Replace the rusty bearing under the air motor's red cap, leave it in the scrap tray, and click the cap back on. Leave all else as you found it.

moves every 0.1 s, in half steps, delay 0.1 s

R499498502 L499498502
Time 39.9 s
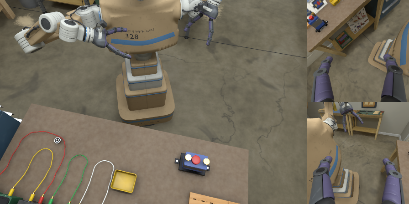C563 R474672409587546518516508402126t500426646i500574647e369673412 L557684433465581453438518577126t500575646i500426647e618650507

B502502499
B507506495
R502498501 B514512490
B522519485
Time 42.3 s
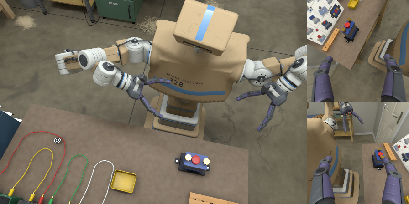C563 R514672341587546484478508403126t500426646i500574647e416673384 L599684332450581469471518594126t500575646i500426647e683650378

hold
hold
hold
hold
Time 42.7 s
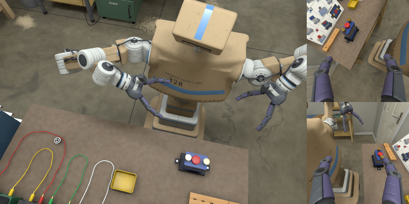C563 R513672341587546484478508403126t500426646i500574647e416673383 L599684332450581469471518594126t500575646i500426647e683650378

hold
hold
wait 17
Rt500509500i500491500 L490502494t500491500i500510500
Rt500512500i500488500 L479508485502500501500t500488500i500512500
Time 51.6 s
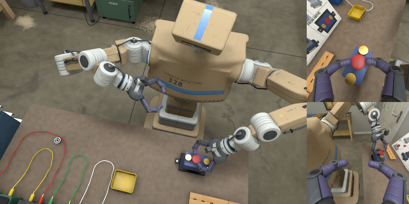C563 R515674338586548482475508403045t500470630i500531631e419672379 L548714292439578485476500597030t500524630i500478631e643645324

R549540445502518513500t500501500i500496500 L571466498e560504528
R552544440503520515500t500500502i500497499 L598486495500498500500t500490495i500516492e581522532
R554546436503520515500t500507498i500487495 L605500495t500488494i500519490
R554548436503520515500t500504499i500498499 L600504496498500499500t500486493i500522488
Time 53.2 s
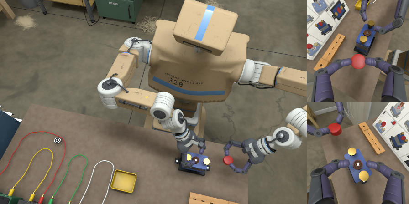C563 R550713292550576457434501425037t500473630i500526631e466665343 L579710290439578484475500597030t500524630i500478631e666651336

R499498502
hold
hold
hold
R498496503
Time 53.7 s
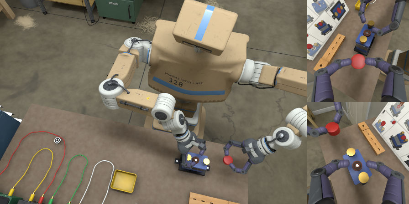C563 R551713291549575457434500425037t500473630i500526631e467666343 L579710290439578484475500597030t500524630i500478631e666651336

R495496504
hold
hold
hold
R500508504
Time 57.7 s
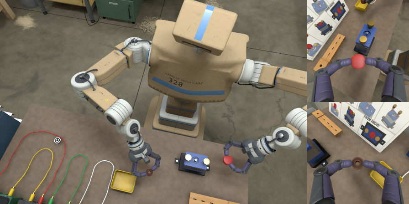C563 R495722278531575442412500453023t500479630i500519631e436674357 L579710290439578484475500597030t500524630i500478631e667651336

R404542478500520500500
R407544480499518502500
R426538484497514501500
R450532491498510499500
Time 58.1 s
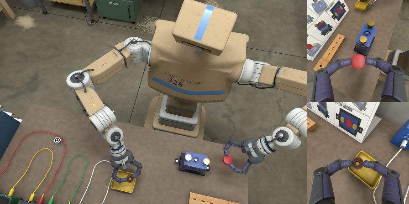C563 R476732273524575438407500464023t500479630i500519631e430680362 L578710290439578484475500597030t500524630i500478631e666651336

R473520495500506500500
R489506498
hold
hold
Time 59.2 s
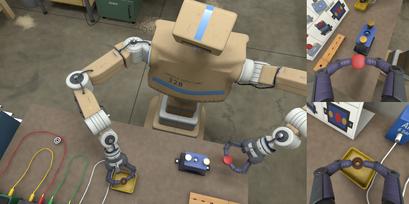C563 R473735272522575438406500467023t500479630i500519631e429682362 L578710290439578484475500597030t500524630i500478631e666651336

R500506500
R499518497
R499526497
R500526500
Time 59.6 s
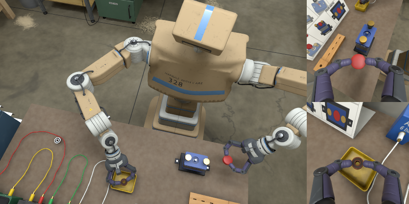C563 R473738271522575438406500467023t500479630i500519631e429683362 L578710290439578484475500597030t500524630i500478631e666651336

R499522502
R499516502
hold
R501500503
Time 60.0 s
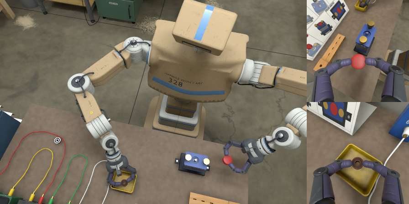C563 R473743271522575438406500467023t500479630i500519631e429686362 L578710290439578484475500597030t500524630i500478631e666651336

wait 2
Rt500504498i500493497
R501492503t500501499i500498499
R501480503t500499500i500501500
R495468504500502500500t500497500i500503500
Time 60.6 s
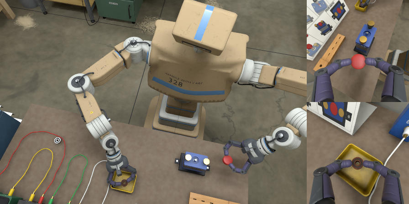C563 R473742271522575438406500467024t500479630i500519631e429686362 L578710290439578484475500597030t500524630i500478631e666651336

R476464516500508500500t500494501i500506500
R454468531500512500500t500495500i500507500
R431472546500518500500
R417476554500522500500
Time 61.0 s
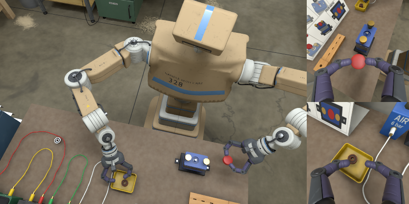C563 R464735277517575436403500475036t500473630i500525631e424683368 L578710290439578484475500597030t500524630i500478631e666651336

R413484558502524501500
R413488558502526501500
R411488557500526500500
R410490558500526500500
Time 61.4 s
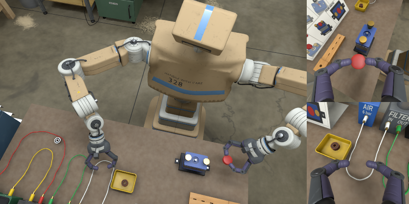C563 R448733287506575434400500491037t500473630i500527631e418682378 L578710290439578484475500597030t500524630i500478631e666651336

R410492558502526501500
R413492558502526501500
R411494557500524500500
R412496555500524500500
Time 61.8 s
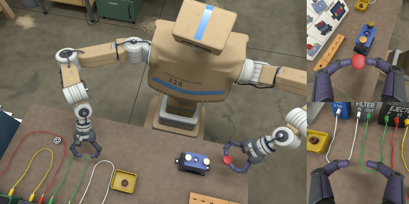C563 R428731299494575434400500509037t500473630i500527631e412682392 L578710290439578484475500597030t500524630i500478631e666651336

R411496557502526501500
R414498556502526501500
R411500557500526500500
R411502557500526500500
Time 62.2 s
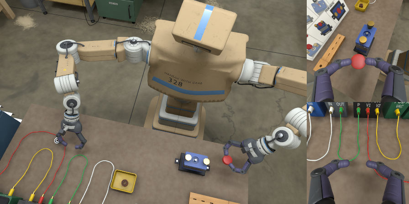C563 R409731310482575437404500527037t500473630i500527631e410683405 L578710290439578484475500597030t500524630i500478631e666651336

R416506555499524502500
R428510548501522503500
R446512536502516501500
R468512523500510500500
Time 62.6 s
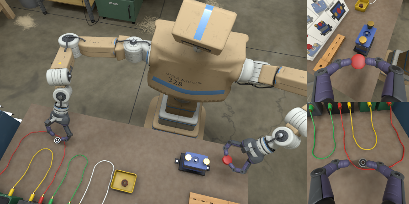C563 R392733321472575440410500543037t500473630i500527631e410684416 L578710290439578484475500597030t500524630i500478631e666651336

R487508511
R498500503
hold
hold
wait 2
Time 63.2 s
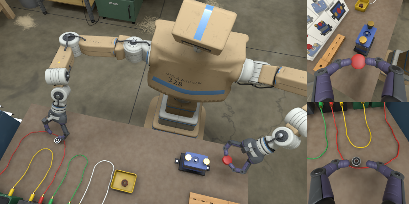C563 R389735323470575441411500545037t500473630i500527631e410684418 L578710290439578484475500597030t500524630i500478631e666651336

hold
R504496500
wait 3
R501508494
R499520486
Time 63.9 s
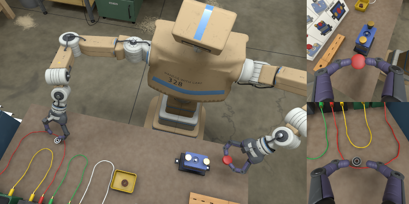C563 R389735322470575441411500545037t500473630i500527631e410684418 L578710290439578484475500597030t500524630i500478631e666651336

R497530485
R498532492
R501526498
R502518501
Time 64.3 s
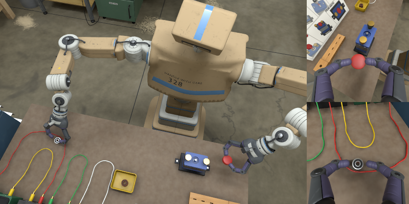C563 R388742320470575441411500545037t500473630i500527631e410685415 L578710290439578484475500597030t500524630i500478631e666651336

R503510502
hold
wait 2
Rt500506500i500495500
hold
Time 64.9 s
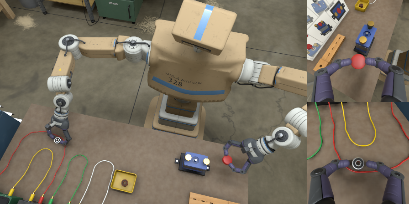C563 R389745319470575441411500545037t500473630i500527631e410686415 L578710290439578484475500597030t500524630i500478631e666651336

Rt500505500i500495500
Ri500494500
Rt500501500i500495500
Rt500497500i500494500
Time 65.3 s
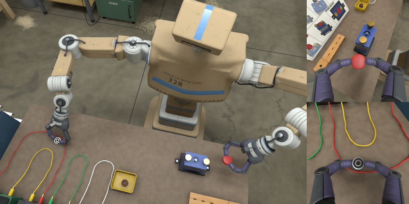C563 R389745319470575441411500545025t500479630i500520631e410686415 L578710290439578484475500597030t500524630i500478631e666651336

R502496501t500499499i500497498
Rt500504497i500493496
Ri500493496
Rt500507498i500491496
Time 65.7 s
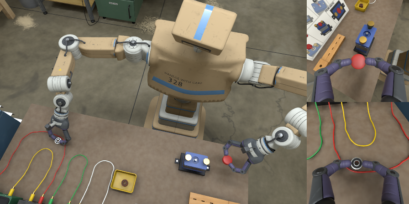C563 R389745319470575441411500545024t500477630i500517630e410686415 L578710290439578484475500597030t500524630i500478631e666651336

R501494503t500506498i500492497
R501492503
R506486501
R514474499500498500500
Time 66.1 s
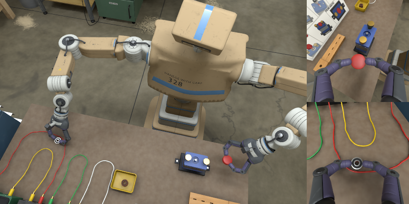C563 R388744320470575441411500545023t500478630i500518631e410686416 L578710290439578484475500597030t500524630i500478631e666651336

R535462495500492500500
R563458491500486500500
R584456487500480500500
R598456483500476500500t500507497i500489495e498486471
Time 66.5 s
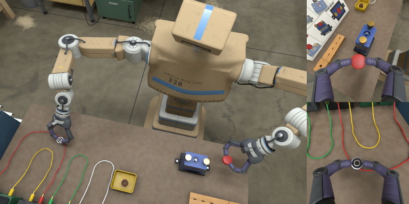C563 R398737318474575439408500539023t500478630i500518631e410685414 L578710290439578484475500597030t500524630i500478631e666651336

R607456484502476501500t500508496i500488493e501482463
R609458485502476501500t500509496i500486493e502480457 Le499504497
R608462482501474498500t500510495i500485492
R608462482501474498500t500511494i500483490
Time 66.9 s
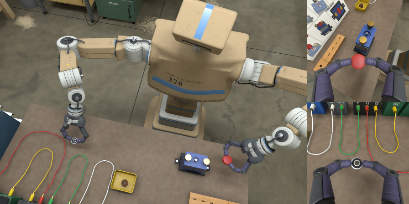C563 R417730315483575436403499524023t500478630i500518631e410682409 L578710290439578484475500597030t500524630i500478631e666651336

R610462483501474498500i500483491
R610464483500474500500
R611466482501474498500e518462438
R612466483501474498500t500508496i500488494e523448441
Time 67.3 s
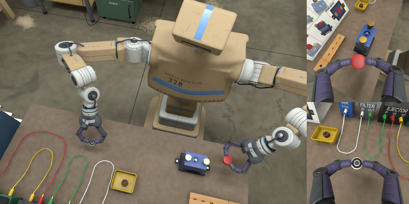C563 R440722311496575434400499506023t500478630i500517631e411678398 L578710290439578484475500597030t500524630i500478631e666652336

R611466484500474500500t500507497i500490495e527448442
R609468485500472500500t500506497i500492496e531462439
R610468483501472498500e537456441
R610470483501474498500e542456441
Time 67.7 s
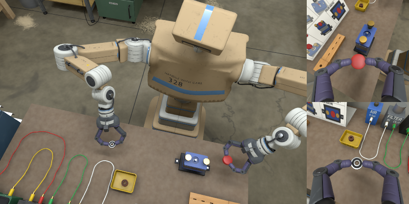C563 R466715306510575435401499484023t500478630i500517631e419665382 L578710290439578484475500597030t500524630i500478631e666651336

R608472482500474500500e547464440
R610472483498474499500e548472442
R610474483498474499500
R609476485499474497500
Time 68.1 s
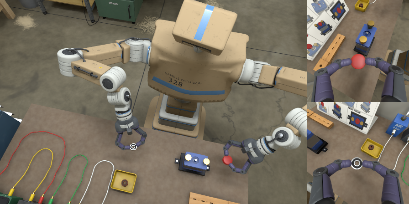C563 R489710302522575438406499467023t500478630i500517631e430658370 L578710290439578484475500597030t500524630i500478631e666651336

R610478483501474498500
R608480482500474500500
R610482483498472499500
R611484484498472499500t500507497i500491496
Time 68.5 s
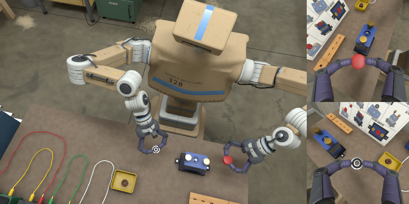C563 R513706298533576444414500449023t500478630i500517631e443655359 L578710290439578484475500597030t500524630i500478631e666651336

R611488482498472499500t500508496i500489494
R611494482498474499500t500509495i500487493
R604508485498476499500t500510495i500486492
R599522486498476499500t500511494i500484491
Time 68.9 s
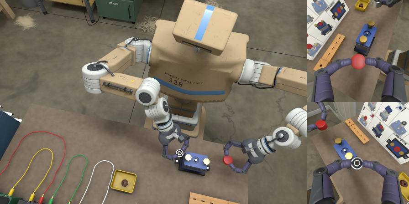C563 R533705294542576450424500435023t500478630i500518631e455654352 L579710290439578484475500597030t500524630i500478631e666651336

R573530490499482497500
R542534495499488497500
R514526499
R502512501t500510495i500486492
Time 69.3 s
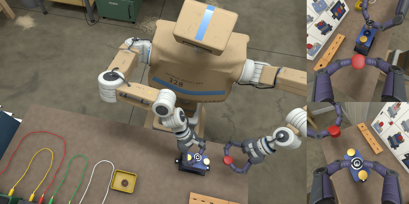C563 R550711292548576457433500426023t500478630i500518631e467658346 L579710290439578484475500597030t500524630i500478631e666651336

Rt500506496i500491495
Rt500505497i500492496
hold
hold
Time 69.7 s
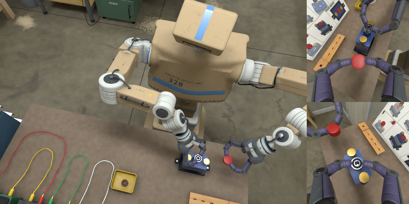C563 R551713292549575457433500425023t500478630i500518631e467659345 L579710290439578484475500597030t500524630i500478631e666651336

hold
R495498504
R494498503
hold
R498498503
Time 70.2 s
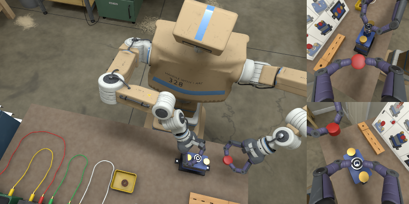C563 R550713292549575456433500425023t500478630i500518631e466660345 L579710290439578484475500597030t500524630i500478631e666651336

hold
hold
R498504503
R498514503
R496520502497500501500
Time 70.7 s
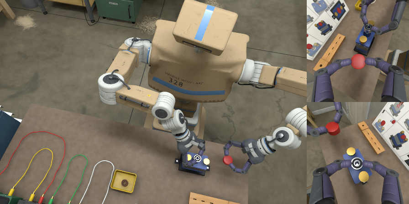C563 R550715292549576457433500425023t500478630i500518631e466661345 L579710290439578484475500597030t500524630i500478631e666651336

R496518502
R498514503
R498512503
R498510503
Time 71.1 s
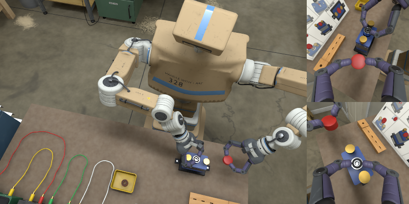C563 R550718292549575456433499425023t500478630i500518631e466662345 L579710290439578484475500597030t500524630i500478631e666651336

R498508503
R499508502
R499508502
R498506503
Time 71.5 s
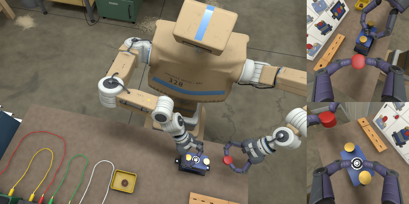C563 R550721292549575456433499425023t500478630i500518631e465664344 L579710290439578484475500597030t500524630i500478631e666651336

Rt500506498i500491496
Rt500505498i500492496
Rt500507497i500490495
hold
